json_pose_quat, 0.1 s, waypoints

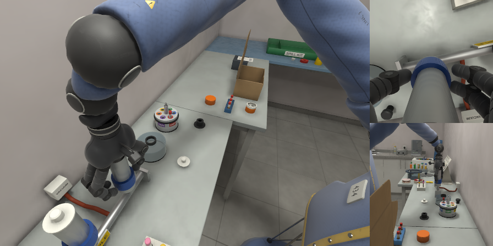R 664 223 125, 1 0 -100, 7 100 0, 61, tips 0 -43 170, 15 41 170, -15 41 170. Camera 393 352 545, 41 -64 -65, -83 -56 3
{"arm": {"position": [0.664, 0.223, 0.125], "rotation": [0.007, 0.036, 0.999, -0.002], "gripper": 0.061, "thumb": [0.000, -0.043, 0.170], "index": [0.015, 0.041, 0.170], "middle": [-0.015, 0.041, 0.170]}}

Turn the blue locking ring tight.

{"arm": {"position": [0.663, 0.223, 0.127], "rotation": [0.001, -0.288, 0.958, -0.003], "thumb": [0.000, -0.043, 0.169], "index": [0.015, 0.040, 0.170], "middle": [-0.015, 0.040, 0.170]}}
